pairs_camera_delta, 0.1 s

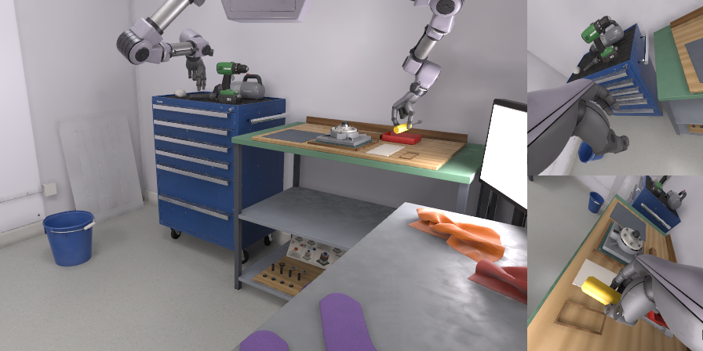R 551 -195 1642, 11 98 17, -68 -5 74, 22, tips 15 27 124, 22 64 125, 5 64 125, -12 43 56, -28 40 51. L -277 -388 1829, -2 96 29, -3 29 -96, 49, tips 15 -15 124, 23 -78 125, 5 -78 125, -11 -40 66, -27 -38 59. Base. Camera 1243, 1 -96 -29

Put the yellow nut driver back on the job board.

R: position x=+25 y=+34 z=-16 rotation rx=-2.3 ry=-7.5 rz=-2.9 grip=-15 thumb thumb_x=+5 thumb_y=+38 thumb_z=-17 index index_x=-2 index_y=-20 index_z=-7 middle middle_x=+0 middle_y=-19 middle_z=-10 ring ring_x=+0 ring_y=-1 ring_z=+0 little little_x=+0 little_y=-1 little_z=+1 | L: position x=-1 y=+0 z=+0 rotation rx=+0.0 ry=+0.0 rz=+0.1 grip=+1 thumb thumb_x=+0 thumb_y=+0 thumb_z=+0 index index_x=+0 index_y=+0 index_z=+0 middle middle_x=+0 middle_y=+0 middle_z=+0 ring ring_x=+0 ring_y=-1 ring_z=+0 little little_x=+0 little_y=+0 little_z=+0 | base forward=+0 left=+0 turn_left=+0.0
